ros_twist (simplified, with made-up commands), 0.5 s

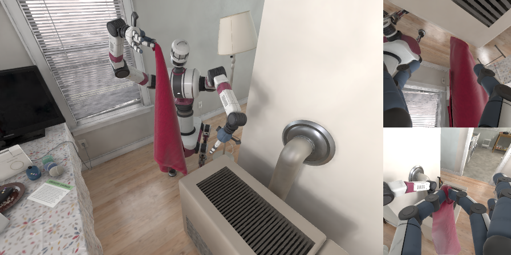R 644 22 1471, 38 89 -26, 92 -35 14, 0, tips 0 -10 144, 23 78 145, 0 6 147, -23 78 145. L 664 325 931, -12 -42 -90, 95 -32 2, 89, tips 0 54 145, 23 -101 130, 0 -53 147, -23 -103 129. Camera 1455 345 1615, -80 -16 -57, -18 98 -3

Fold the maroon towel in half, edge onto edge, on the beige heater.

right_twist: {linear: {x: 0.000, y: -0.001, z: 0.000}, angular: {x: 0.01, y: 0.01, z: 0.00}}
right_gripper: {position: 0.000}
right_thumb: {thumb_x: 0.000, thumb_y: 0.000, thumb_z: 0.000}
right_index: {index_x: 0.000, index_y: 0.000, index_z: 0.000}
right_middle: {middle_x: 0.000, middle_y: 0.000, middle_z: 0.000}
right_ring: {ring_x: 0.000, ring_y: 0.000, ring_z: 0.000}
left_twist: {linear: {x: -0.048, y: -0.089, z: 0.008}, angular: {x: -0.62, y: 0.13, z: 0.10}}
left_gripper: {position: 0.061}
left_thumb: {thumb_x: 0.000, thumb_y: -0.025, thumb_z: 0.000}
left_index: {index_x: 0.000, index_y: 0.000, index_z: 0.000}
left_middle: {middle_x: 0.000, middle_y: 0.038, middle_z: -0.001}
left_ring: {ring_x: 0.000, ring_y: 0.000, ring_z: 0.000}
